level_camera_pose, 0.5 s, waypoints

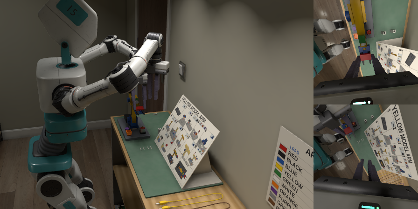R -1 562 1366, 0 100 0, 95 0 -32, 17. L -70 683 1516, 6 98 -19, 96 -1 27, 42. Base. Camera 1706, 1 40 91, 100 -3 0
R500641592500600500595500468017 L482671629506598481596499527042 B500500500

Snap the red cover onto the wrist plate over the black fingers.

L483670629506598481596500527030
